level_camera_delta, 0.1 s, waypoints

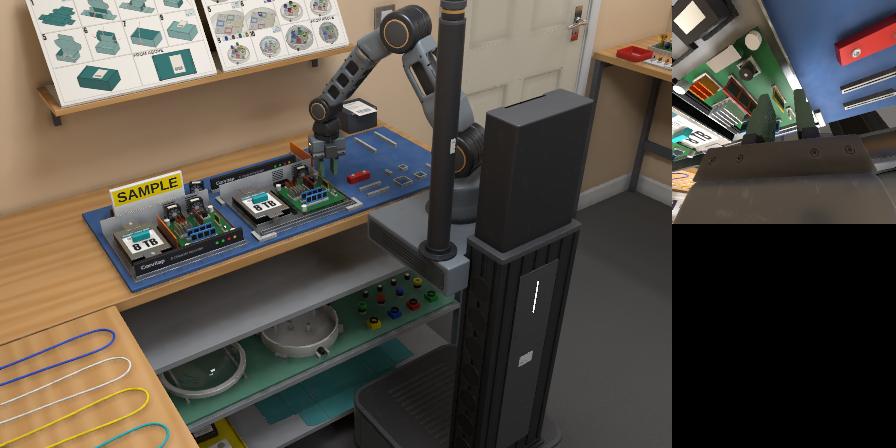R -46 868 1720, -1 100 0, 96 1 28, 26. Base. Camera 1810, -1 52 85, 100 2 0

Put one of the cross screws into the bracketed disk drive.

R573508544501441500500 B500500499
